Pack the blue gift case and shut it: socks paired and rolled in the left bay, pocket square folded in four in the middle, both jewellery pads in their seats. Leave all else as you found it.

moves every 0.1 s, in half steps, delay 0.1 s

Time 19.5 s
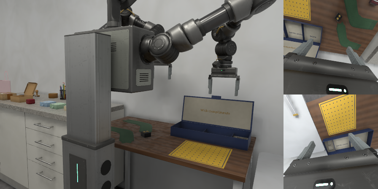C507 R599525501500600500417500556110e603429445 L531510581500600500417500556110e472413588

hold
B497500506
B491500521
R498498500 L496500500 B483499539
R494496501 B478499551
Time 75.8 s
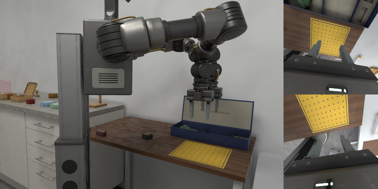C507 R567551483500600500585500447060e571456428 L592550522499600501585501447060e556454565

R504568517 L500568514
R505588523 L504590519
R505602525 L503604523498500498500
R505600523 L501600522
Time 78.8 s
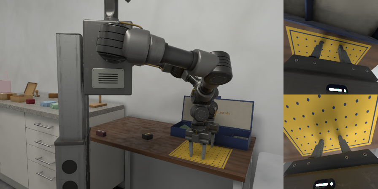C507 R569600489500600501585500448048e569494440 L592600528500600500585500448048e557492561

R488504480e503496492 L486504480
R491504479 L486504480
R491504479 L488504480
R488504480 L488504480
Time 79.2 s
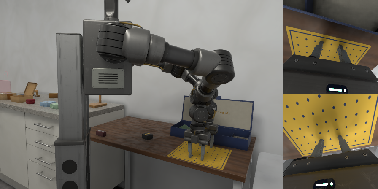C507 R567600486500600501585500448048e569493438 L590600525500600500585500448048e557492560

R488504480 L488504480
R488504480 L488504480
R490504481 L488504482
R488504480 L488504482
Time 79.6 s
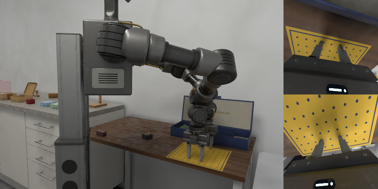C507 R564600483500600501585500448048e570493435 L588600521500600500585500448048e558493559

R488504480 L488504482
R490504481 L488504482
R492504483 L490504485
R494504487 L494504487
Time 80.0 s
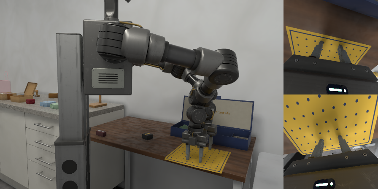C507 R562600480500600501585500448048e571493432 L586600518500600500585500448048e558493558

hold
hold
hold
hold
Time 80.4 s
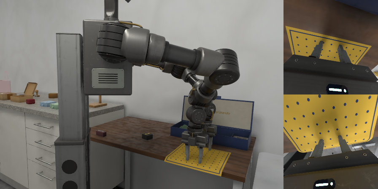C507 R562600479500600501585500448048e571493431 L586600517500600500585500448048e558493557

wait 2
R500504498498500500490
R500504498498500500490
R500504498498500500490
R500504496500500500497
hold
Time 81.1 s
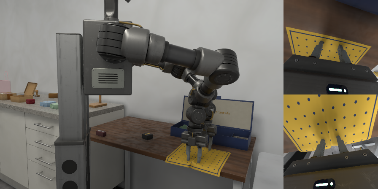C507 R562600479500600500585500448036e571493431 L586600517500600500585500448048e558493557

L498504498
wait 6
R500504498498500500490
R500504498498500500490
R500506498500500500490
